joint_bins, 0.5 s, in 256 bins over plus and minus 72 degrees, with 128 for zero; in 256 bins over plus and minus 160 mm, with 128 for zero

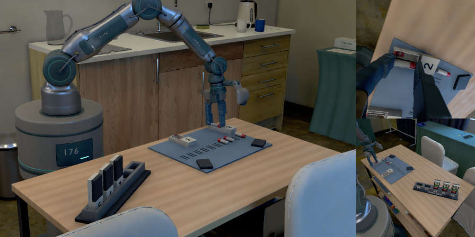R joints -70 49 87 -12 38 148, 280 604 40, 16 6 -98, 92 36 17, 49. Torso joints 124. Base. Camera 1773 -577 697, -80 51 -32, 53 84 2

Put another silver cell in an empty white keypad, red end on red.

128 126 128 129 130 127 161 128 128 128 128
